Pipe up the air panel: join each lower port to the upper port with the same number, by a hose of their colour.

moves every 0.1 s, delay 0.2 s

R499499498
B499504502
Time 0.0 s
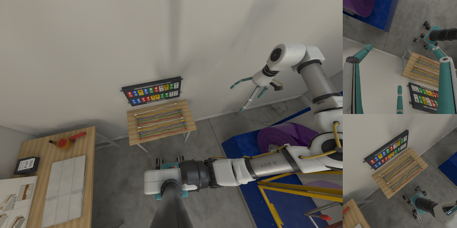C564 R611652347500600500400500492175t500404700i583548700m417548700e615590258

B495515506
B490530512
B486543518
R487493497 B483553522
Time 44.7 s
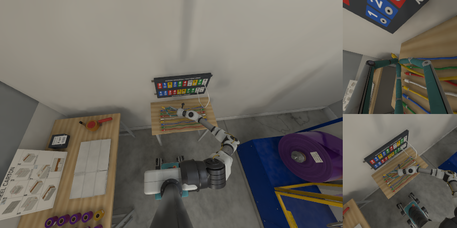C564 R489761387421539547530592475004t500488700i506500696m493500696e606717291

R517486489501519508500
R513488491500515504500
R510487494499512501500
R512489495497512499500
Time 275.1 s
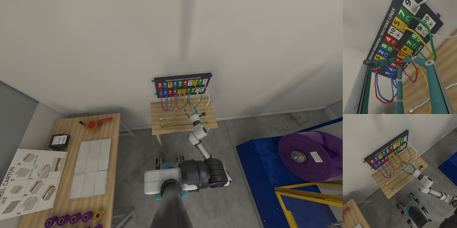C564 R537722378476519595509598483021t500483700i514508699m485508700e594741235

R482521482500469495500
R481519490502470497500
R481519494502471499500
R482518498502472501500
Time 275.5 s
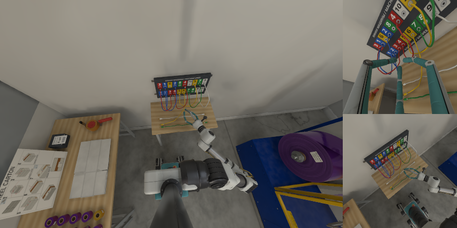C564 R531729365449524583522596486021t500483700i514509699m485508700e620718232

R483516500501475501500
R486514501500478501500
R487511501498482501500
R488510502498485500500
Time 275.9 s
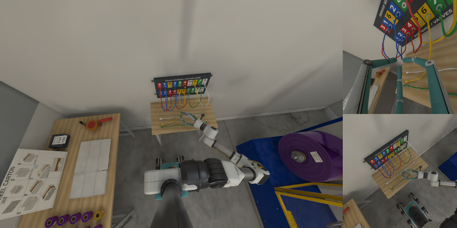C564 R523735362426522563525597496021t500483700i514509699m485508700e631704246

R488509502497487500500
R488509501497488499500
R487509501496488498500
R486510501495487497500
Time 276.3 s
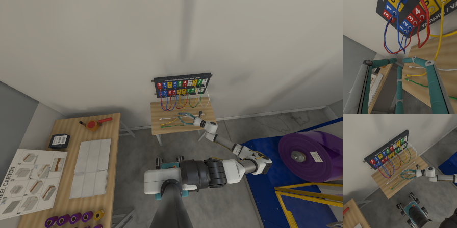C564 R518739362415522548525597499021t500483700i514509699m485508700e633697259

R484511502494487495500
R482512502493487493500
R480513502493487490500
R478514502493486488500
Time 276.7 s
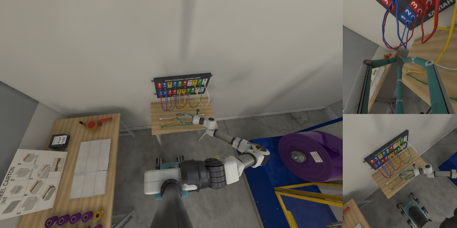C564 R513744361409528532528596497021t500483700i514509699m485508700e631693274

R477516502494486485500e484483548
R476518502495485482500
R473521502496484478500
R467531502498482476500
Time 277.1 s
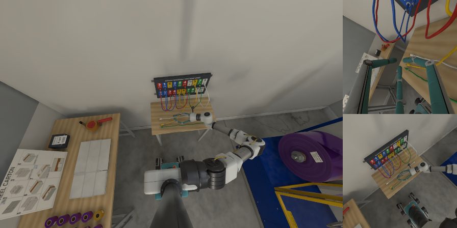C564 R507749361410539518539592495021t500483700i514509699m485508700e628690284

R463542502499481476500
R464549500499484481500
R469548499499489488500
R479535497500494494500
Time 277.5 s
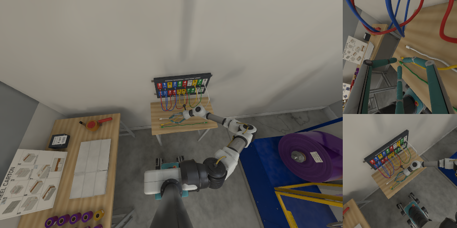C564 R498760361420560500560580502021t500483700i514509699m485508700e617685304

R489519497500497498500
R496506498
hold
hold
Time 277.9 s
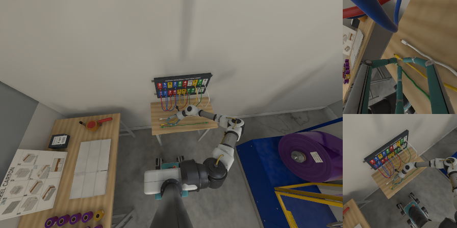C564 R491774359427568491568573508021t500483700i514509699m485508700e607689313

R498499499
hold
hold
hold
R493504497500501500500
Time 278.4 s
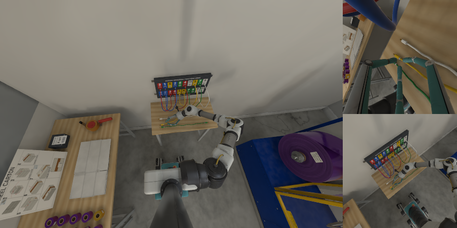C564 R491775360427568491568573508021t500483700i514509699m485508700e606690313

R486509495500502500500
R481514493500503500500
R482517494501504500500
R487519495
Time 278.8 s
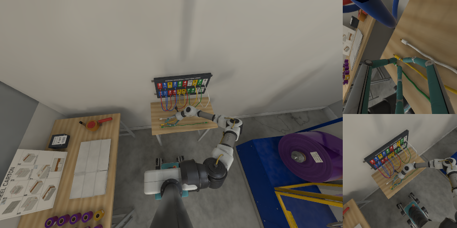C564 R488776359427568492568573507021t500483700i514509699m485508700e605691314

R493519496e494510500
R498513498e496506500
Re498503500
Ri501501501m500502500
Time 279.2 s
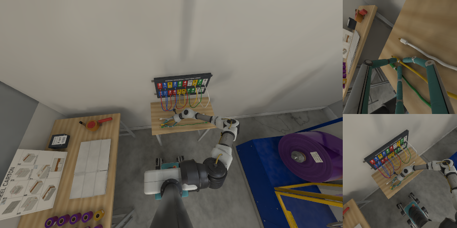C564 R484783358427568494568573505021t500483700i514509699m485508700e602694314

R499501499
hold
Ri502503502m501504501
R499501499t500508500i475487489m526488489
hold
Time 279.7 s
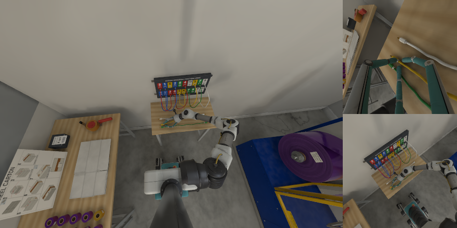C564 R484784358427568494568573505019t500483700i513506699m485506699e602695314

hold
Rt500506499
Rt500509498
Rt500512497
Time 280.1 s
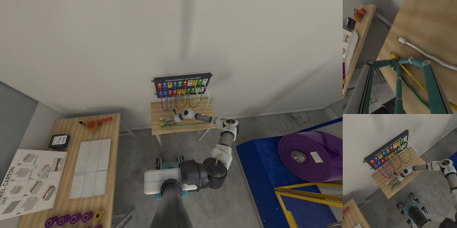C564 R484784358427568494568573505005t500488700i507500696m493500696e602695314

Rt500514496
Rt500516495
Rt500517494
Rt500518493
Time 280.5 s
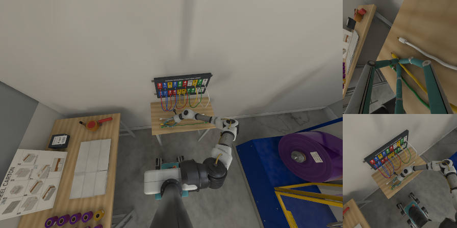C564 R484784358427568494568573505004t500490701i507501696m493501696e602695314

Rt500518492
Rt500518491
hold
Rt500512495
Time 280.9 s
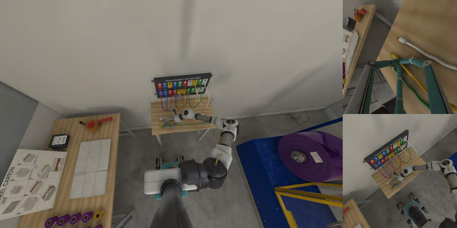C564 R484784358427568494568573505002t500492699i507503696m493503696e602695314

R499497499t500503500
R501488500t500500501
R504478500t500499501
R507470501
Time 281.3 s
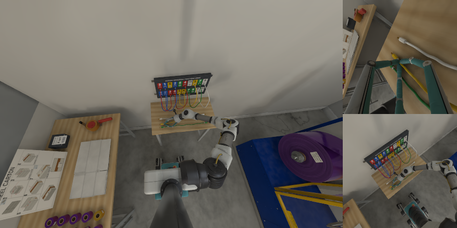C564 R484784358427568494568573505002t500492699i507502697m493502696e602695314

R508468501
R506476501
hold
hold
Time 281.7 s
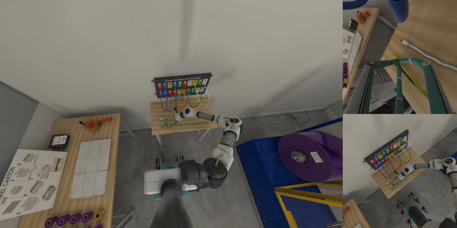C564 R487775359427568495568573505002t500491699i507501697m493501696e605690314

hold
R499498499
hold
R500497498500504500500
R501495498501510501500
R503490496502517503500
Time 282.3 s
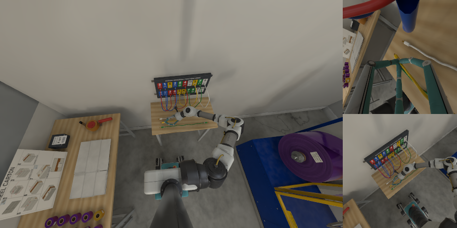C564 R487773359427568494568573505002t500491699i507501697m493501696e606688314

R505485495503522505500
R507476495504523508500
R509465495505520512500
R509459496507515515500
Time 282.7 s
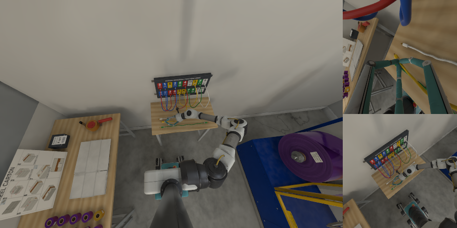C564 R488771359425566507566575496002t500491699i507501697m493501696e611686310

R509460497508509515500
R508464498509505513500
R507467499511503512500
R506468498513504511500
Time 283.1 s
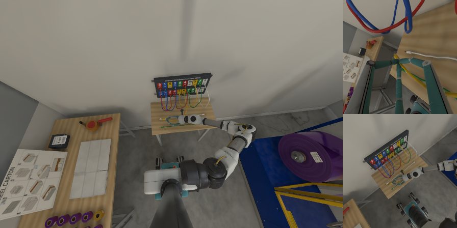C564 R491759359420554526553584490002t500491699i507501697m493501696e621687299

R506470496514507510500
R505470496515511508500
R504471496516514507500
R503472496516518505500
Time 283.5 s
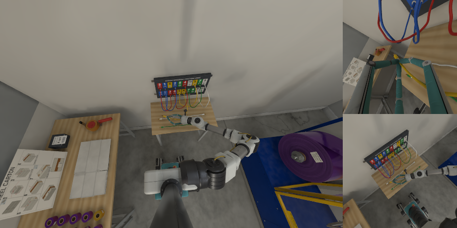C564 R493747360415539536542591499002t500491699i507501697m493501696e625696285

R502473495515520505500
R501474495514522504500
R499476495512522503500
R498478496510522502500
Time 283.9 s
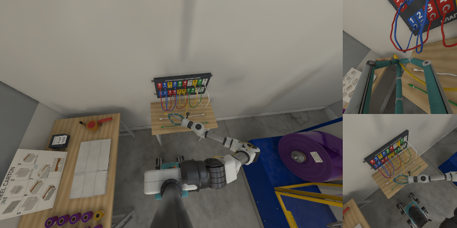C564 R495738360421526556537593508002t500491699i507501697m493501696e626704273

R498479496509521502500
R498480497508522501500
R498480497507522501500
R498479497505523501500
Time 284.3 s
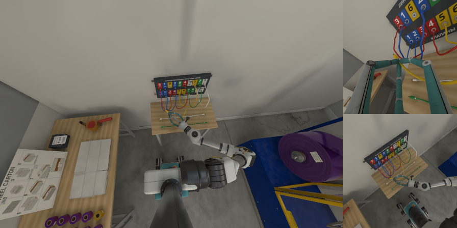C564 R497730361437516576537592511002t500491699i507501697m493501696e622712268

R498479497504524501500
R499477498503525501500
R499476499502525501500
R499473500499525502500
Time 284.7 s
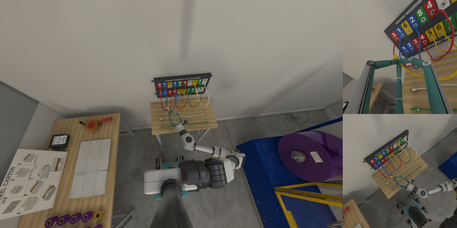C564 R498723361458510590538592507002t500491699i507501697m493501696e612725267

R500469502496525503500
R501463504492524506500
R502459508487522508500
R503459515483517512500
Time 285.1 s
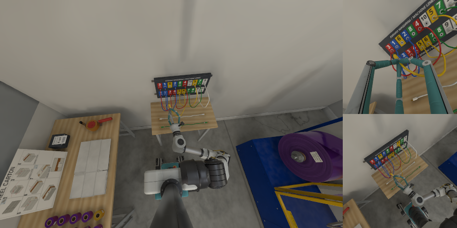C564 R500715362485509598537593497002t500491699i507501697m493501696e591740268

R503464523480511515500
R503476530481504516500
R502490533483497515500e467495524
R500504538486493514500e488496515
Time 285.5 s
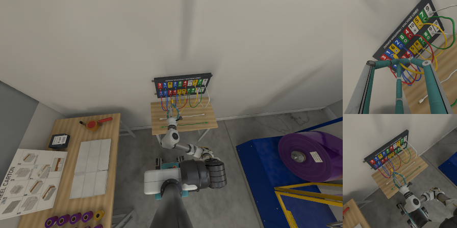C564 R503703367503525597523594475002t500491699i507501697m493501696e563746278

R498514544489492512500e500496510
R495520553492494509500e505494511
R493525562496497506500e505493513
R492527563e503492514
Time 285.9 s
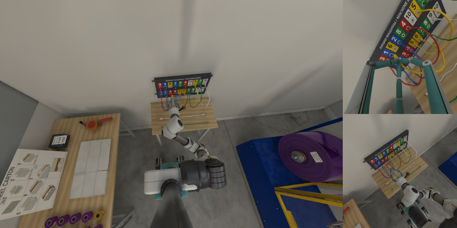C564 R503704379493542590509591459002t500491699i507501697m493501696e555744285

R492525558e501493514
R494518543
R496510525
R498503510
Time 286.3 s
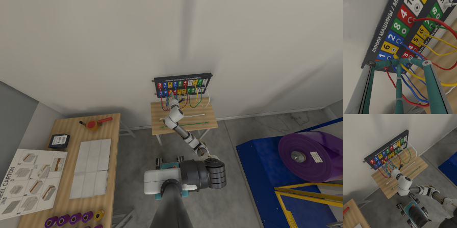C564 R501713399489545588505589455002t500491699i507501697m493501696e556742289

R499500502
hold
hold
hold
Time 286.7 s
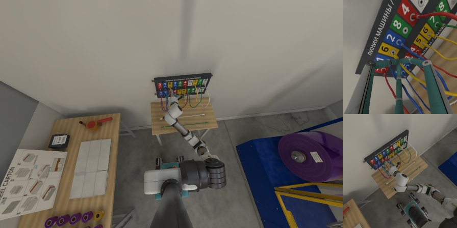C564 R500715405488545589505589455002t500491699i507501697m493501696e556741291

R499499499
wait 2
R500497501
R502497503
R501497505
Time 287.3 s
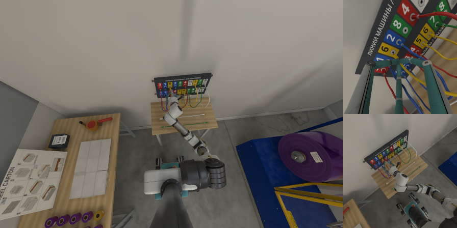C564 R500716405488545589505589456002t500491699i507501697m493501696e556741291

R499499505
R497500504
R497501503
R497501504
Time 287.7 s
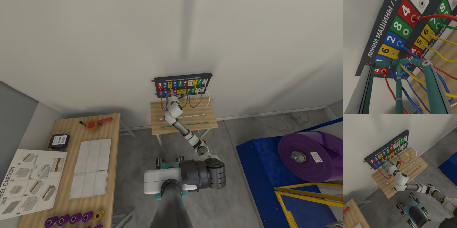C564 R501715407488545589505589456002t500491699i507501697m493501696e556740292

R498500505
R498499504
hold
hold
